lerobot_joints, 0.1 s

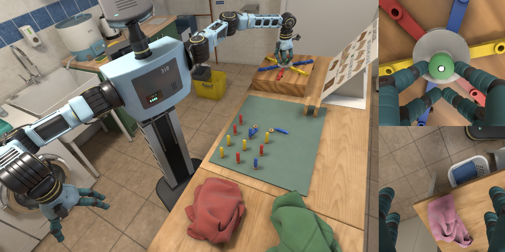R joints -54 85 72 114 -86 107 110, 360 -441 258, 0 0 -100, 0 100 0, 112, tips 19 -66 131, 19 66 131, -19 66 131, -19 -66 131. L joints 85 115 -98 63 -82 80 -73, 143 750 126, 0 0 -100, 94 -35 0, 27, tips 19 21 131, 19 -23 132, -19 -7 127, -19 7 127. Torso joints 724. Base. Camera 802 -257 776, -66 32 -68, 58 79 -19
{"right_j1.pos": -54.0, "right_j2.pos": 84.9, "right_j3.pos": 71.6, "right_j4.pos": 113.6, "right_j5.pos": -85.6, "right_j6.pos": 107.2, "right_j7.pos": 109.7, "right_grip.pos": 100, "right_thumb_x.pos": 18.6, "right_thumb_y.pos": -65.9, "right_thumb_z.pos": 131.1, "right_index_x.pos": 18.6, "right_index_y.pos": 65.7, "right_index_z.pos": 131.2, "right_middle_x.pos": -18.6, "right_middle_y.pos": 65.7, "right_middle_z.pos": 131.2, "right_ring_x.pos": -18.6, "right_ring_y.pos": -65.7, "right_ring_z.pos": 131.2, "left_j1.pos": 84.9, "left_j2.pos": 114.6, "left_j3.pos": -98.0, "left_j4.pos": 63.2, "left_j5.pos": -82.3, "left_j6.pos": 79.7, "left_j7.pos": -72.7, "left_grip.pos": 24, "left_thumb_x.pos": 18.8, "left_thumb_y.pos": 20.7, "left_thumb_z.pos": 130.5, "left_index_x.pos": 18.6, "left_index_y.pos": -22.6, "left_index_z.pos": 131.6, "left_middle_x.pos": -18.6, "left_middle_y.pos": -7.1, "left_middle_z.pos": 127.3, "left_ring_x.pos": -18.6, "left_ring_y.pos": 7.3, "left_ring_z.pos": 127.4, "t1.pos": 724.3, "forward.pos": 0.0, "left.pos": 0.0, "turn_left.pos": 0.0}

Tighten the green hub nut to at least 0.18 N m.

{"right_j1.pos": -54.0, "right_j2.pos": 84.9, "right_j3.pos": 71.6, "right_j4.pos": 113.6, "right_j5.pos": -85.6, "right_j6.pos": 107.2, "right_j7.pos": 109.6, "right_grip.pos": 100, "right_thumb_x.pos": 18.6, "right_thumb_y.pos": -65.8, "right_thumb_z.pos": 131.2, "right_index_x.pos": 18.6, "right_index_y.pos": 65.7, "right_index_z.pos": 131.2, "right_middle_x.pos": -18.6, "right_middle_y.pos": 65.7, "right_middle_z.pos": 131.2, "right_ring_x.pos": -18.6, "right_ring_y.pos": -65.7, "right_ring_z.pos": 131.2, "left_j1.pos": 84.9, "left_j2.pos": 114.6, "left_j3.pos": -98.0, "left_j4.pos": 63.2, "left_j5.pos": -82.4, "left_j6.pos": 79.7, "left_j7.pos": -72.7, "left_grip.pos": 37, "left_thumb_x.pos": 18.8, "left_thumb_y.pos": 29.2, "left_thumb_z.pos": 130.5, "left_index_x.pos": 18.6, "left_index_y.pos": -29.6, "left_index_z.pos": 130.6, "left_middle_x.pos": -18.6, "left_middle_y.pos": -21.2, "left_middle_z.pos": 129.2, "left_ring_x.pos": -18.6, "left_ring_y.pos": 20.9, "left_ring_z.pos": 129.4, "t1.pos": 724.3, "forward.pos": 0.0, "left.pos": 0.1, "turn_left.pos": 0.0}
